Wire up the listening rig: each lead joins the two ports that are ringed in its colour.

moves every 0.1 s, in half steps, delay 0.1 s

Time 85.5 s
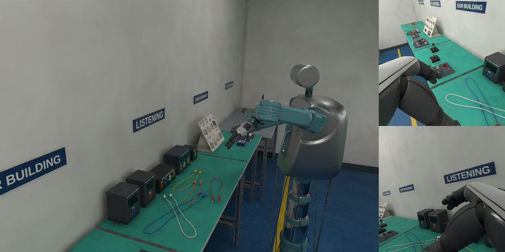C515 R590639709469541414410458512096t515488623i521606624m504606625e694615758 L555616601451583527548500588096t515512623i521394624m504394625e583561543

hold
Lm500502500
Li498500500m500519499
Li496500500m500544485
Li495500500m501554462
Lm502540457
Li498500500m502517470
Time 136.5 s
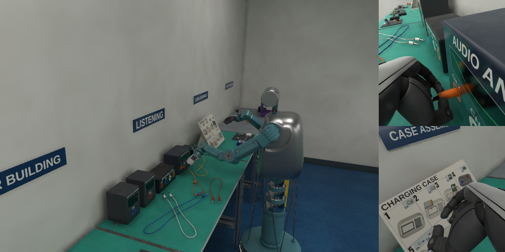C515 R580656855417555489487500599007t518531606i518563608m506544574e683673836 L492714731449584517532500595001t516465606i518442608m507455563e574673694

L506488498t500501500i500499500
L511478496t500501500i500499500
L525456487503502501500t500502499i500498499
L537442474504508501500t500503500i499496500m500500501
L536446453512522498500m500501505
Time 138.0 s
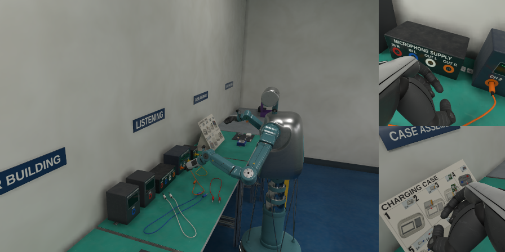C515 R580656855417554489487500599007t518531606i518563608m506544574e683673836 L505698692505569572597480512007t517469607i518437608m507456574e590674623

L505552437513552523500e515484471
L504554445511544524500
L503546456509538520500
L504534471507528514500
L504516488503516508500
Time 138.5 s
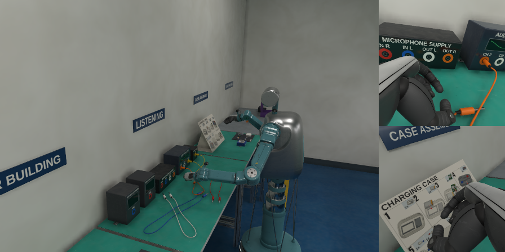C515 R580656855417555489487500599007t518531606i518563608m506544574e683673836 L507710678520564574597499475007t517469607i518437608m507456574e591675623

hold
hold
L501500502500500500500
hold
L503506514492500503500
L508514527481500507500
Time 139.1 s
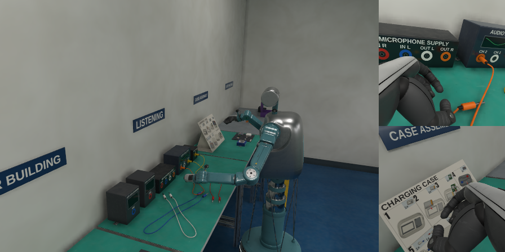C515 R580656855417555489487500599007t518531606i518563608m506544574e683673836 L507711678521564574596500473007t517469607i518437608m507456574e591675623

L511522541473500508500
L513526548469502509500
L511528549471502508500
L511528541477502508500
L508528529487500505500
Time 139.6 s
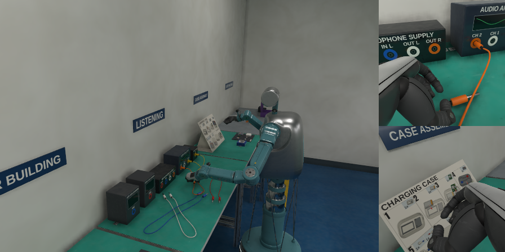C515 R580656855417555489487500599007t518531606i518563608m506544574e683673836 L510717687517580557596500472007t517469607i518437608m507456574e590674623

L507528519494500502500
L503522509
L499516503t500498500i500503500
L500510500t500495500i500505500
L500506500i500505500
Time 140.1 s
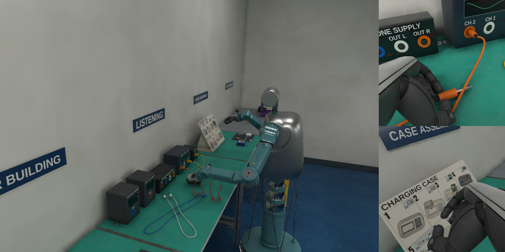C515 R580656855417555489487500599007t518531606i518563608m506544574e683673836 L511723692515584552596500471006t517469607i518439608m507456574e590677626

L500504500i501505500
Lt500499499i500502499
Lt500494496i501506496m500500498
Lt501489494i502511494m500500497
L500502500t501487493i502512493m500500497
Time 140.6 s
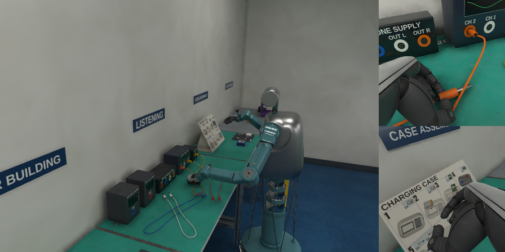C515 R580656855417555489487500599007t518531606i518563608m506544574e683673836 L511724692515584552596500472003t518467606i518443607m507456573e590677626

Li502511494m500500497
Lm500500497
L498498501m500500497
L498492501t501488494m500500497
L498480501500496500500t501489495m500500497
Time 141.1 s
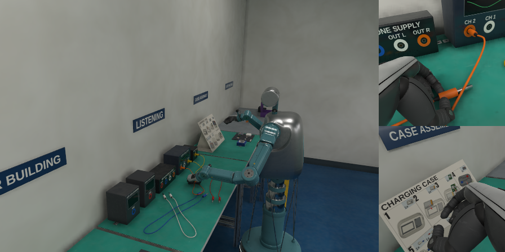C515 R580656855417555489487500599007t518531606i518563608m506544574e683673836 L511724692515584552596500472002t518466606i519443607m507456568e590677626

L496468501500488500500t500493497i501507497m500500497
L494464500500474500500t500494498i501506498m500500497
L488472502500456500500i501506497
L485480505500444500500m500499498
L481486507500438500500t501492496i502508495
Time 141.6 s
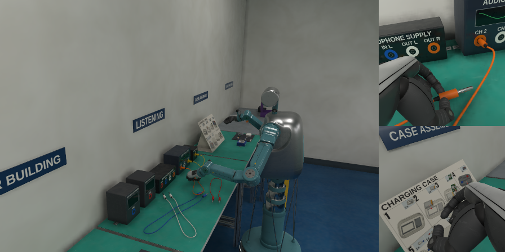C515 R580656855417555489487500599007t518531606i518563608m506544574e683673836 L509717692506584554599500489002t517466607i518443609m507456564e592677625

L481488505498434501500t501491495i502509495
L481492505497434499500t501489495i502510495
L481494505497434499500t502488494i502511494
L479496508498434501500t502487494i502512493
L480498509498434501500t502487493
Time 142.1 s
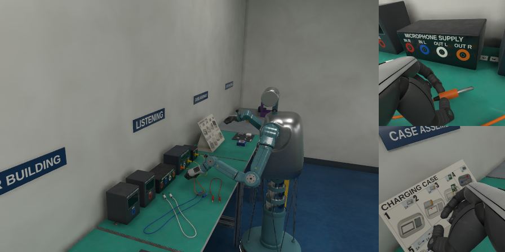C515 R580656855417555489487500599007t518531606i518563608m506544574e683673836 L502714693473585546587500550002t517466607i521443608m507455562e597692647

L481498511499436498500
L479500512499438498500e472500593
L477502513499440498500e458486577
L475502513497452499500e451476554
L475502513497470499500t502488494i500511494e457476533
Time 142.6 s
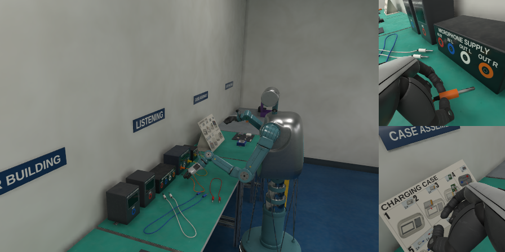C515 R580656855417555489487500599007t518531606i518563608m506544574e683673836 L496714695454585525547499588002t517466607i521443608m507455562e589691668

L480502509500486500500t502492496i499508496e470482517
L489502504500496500500t502494497i500506497
hold
hold
hold
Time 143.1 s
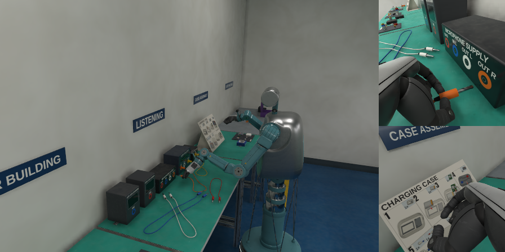C515 R580656855417555489487500599007t518531606i518563608m506544574e683673836 L492714696452585520538500592002t518466607i519443609m507455562e585688670

hold
L492500503501498502500
L485500505501494502500e484490504
L480500509501494502500e475484503
L477498508501496502500e478484504
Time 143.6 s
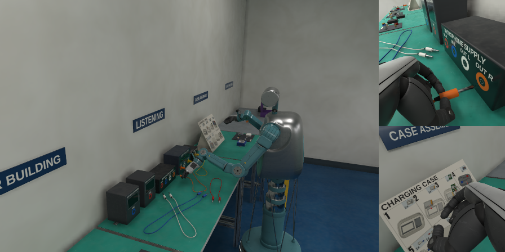C515 R580656855417555489487500599007t518531606i518563608m506544574e683673836 L490714697450585519536500593002t518466607i519443609m507455562e582687671

L479498508501498502500e483486506
L483500506
L487500505
L489500504e487490500
Le490492497
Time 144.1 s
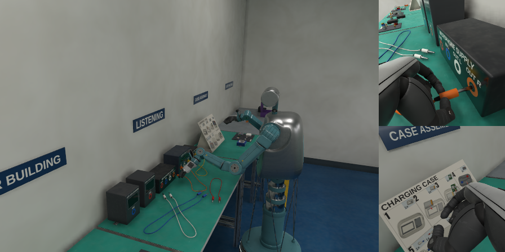C515 R580656855417555489487500599007t518531606i518563608m506544574e683673836 L485714699449584519535500594002t518466607i519443609m507455562e579684673

hold
hold
L499502503t501492496i501507496
Lt501489494i501510494m500500501
L494500502
L494500502t501488494i502511494
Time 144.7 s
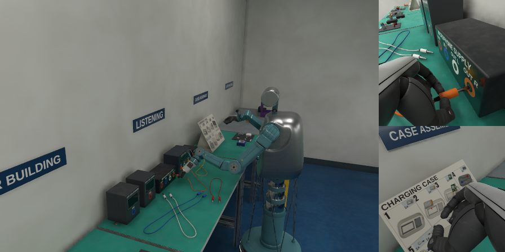C515 R580656855417555489487500599007t518531606i518563608m506544574e683673836 L485714699449584519535500594002t518466606i518443608m507455563e578683673

L491500503
L487500505
L481498507t502488494i503512493m500500499
L476500511t502485493i503514492
L474500511t503483491i504516490
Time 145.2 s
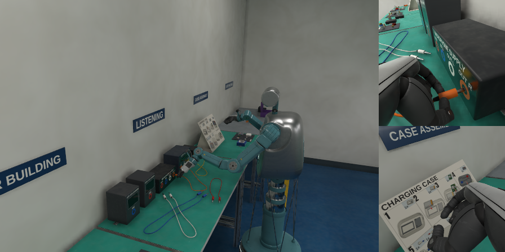C515 R580656855417554489487500599007t518531606i518563608m506544574e683673836 L482714700449584519535500594002t517466606i518443608m507455563e576681674

L472498512t504481490i504517489
L469500513t504479488i504519487
L471500513t505478486i505521485
L478500510t505478487
hold
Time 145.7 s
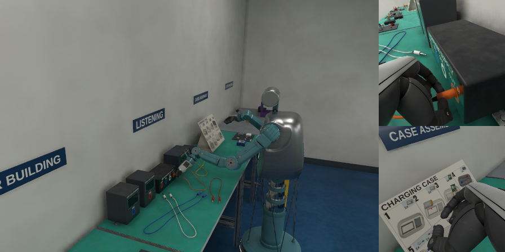C515 R581656855417554489487500599007t518531606i518563608m506544574e683673836 L478714701450584518534500594001t515465605i518443608m507455562e573678678

hold
hold
L494500502t505481490i504519488
L506500498t505483492i504517490
L508500497t504485492i503515491
Lt503486492i503514491
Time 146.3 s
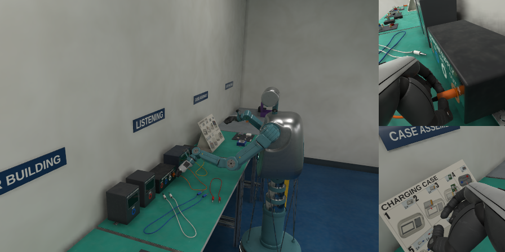C515 R580656855417555489487500599007t518531606i518563608m506544574e683673836 L479714701449584519535500594001t517465606i518443608m507455562e574679677

Lt502489495i502511494
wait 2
L502500499t501494497i501506497
L504498499t500500499i500501500
L506488498t500501500i500499500e498500488
L512476493t500502500i500499500e498502477
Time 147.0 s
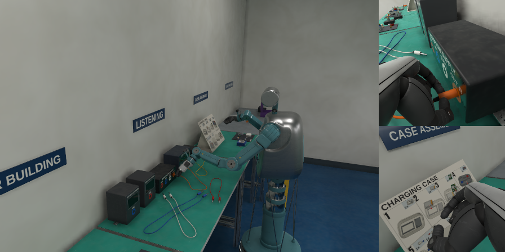C515 R580656855417555489487500599007t518531606i518563608m506544574e683673836 L479714701449584519535500594003t517466606i518442609m507455562e574679677

L525456482500502500500t500503500i500498499
L536442465501506502500t500504500i499495499m500501502
L535440432503518503500t500501500m500501507
L523448400503530503500m500501508
L509458378504538505500i500499500m500501507e535498355
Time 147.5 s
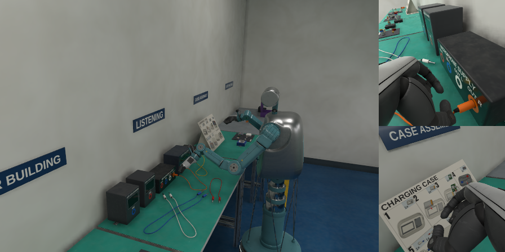C515 R580656855417554489487500599007t518531606i518563608m506544574e683673836 L487701691450583524543499590008t517470606i518437608m507456567e579684658

L496468372505544507500m499500505
L481480371505548507500
L468494371506548506500m500500502
L465512374508548505500
L467526380508546505500m500500501
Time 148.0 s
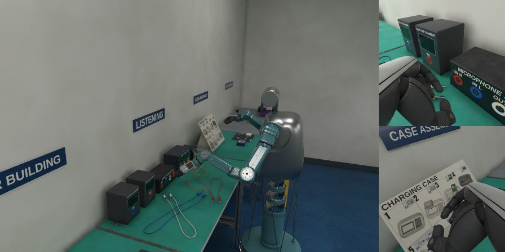C515 R580656855417554489487500599007t518531606i518563608m506544574e683673836 L483696659460579546575499566008t517469606i518437608m506457573e588674624

L476542394506538504500
L483556406506532504500t501500500
L488560419505526502500
L487550430505522502500
L492538456503518501500
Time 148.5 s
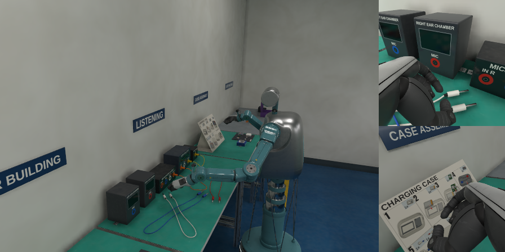C515 R580656855417555489487500599007t518531606i518563608m506544574e683673836 L479707634474575561592499540008t518469606i518437608m506457574e584666619

L497520480
hold
hold
L501500502500500500500
L499502503
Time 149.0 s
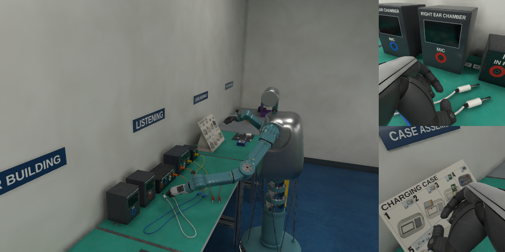C515 R580656855417555489487500599007t518531606i518563608m506544574e683673836 L478711630478574563594499534008t518469606i518437608m506457574e581666622

L497508514491500499500
L493514528481500494500
L490522542473500491500
L486526550471500489500
L486530550471502491500
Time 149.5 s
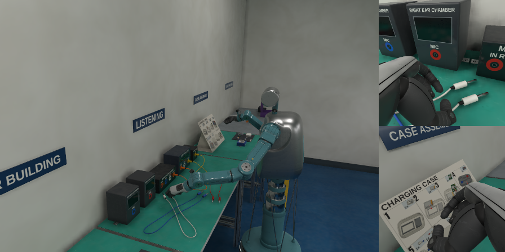C515 R580656855417555489487500599007t518531606i518563608m506544574e683673836 L477715636481583552594500534008t518469606i518437608m506457574e579666624

L488528543476502494500
L491528529486500497500
L494526517
L498524507499500498500
L499516503t500498500i500503500
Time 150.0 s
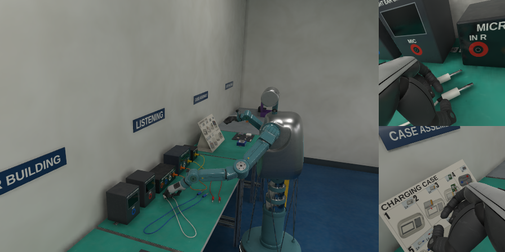C515 R580656855417555489487500599007t518531606i518563608m506544574e683673836 L474722644485591540594500533008t518469606i518437608m506457574e576667630

L500510500t500495500i501505500
L500506500i501505500
Li501505500
Lt500500499i500502499
L501504502t500496497i501506496m500500498
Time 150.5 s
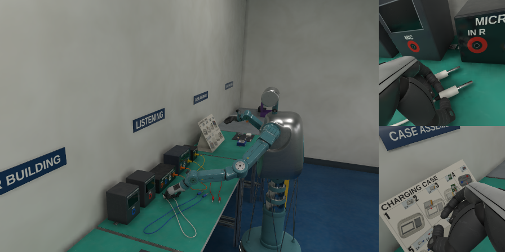C515 R580656855417555489487500599007t518531606i518563608m506544574e683673836 L474724643486591540594500533003t518466607i519441609m506457574e575667631

Lt501491495i502509494m500500497
Lt501489494i502510494m500500497
Lt501490496i501509496m500500497
L500500500t501494498i500506498m500500497
Lt501495499i500505499m500500497
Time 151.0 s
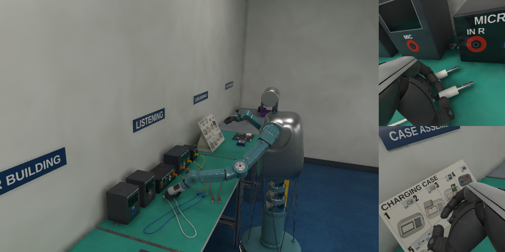C515 R580656855417555489487500599007t518531606i518563608m506544574e683673836 L474724644486591540594500533001t518465605i520442607m506457571e575667631

Lt500496498i500504498m500500497
L502498499t500495498i500505498m500500497
L502492499m500500497
L507482502500498500500t501495498m500500497
L515468512500496500500m500499498
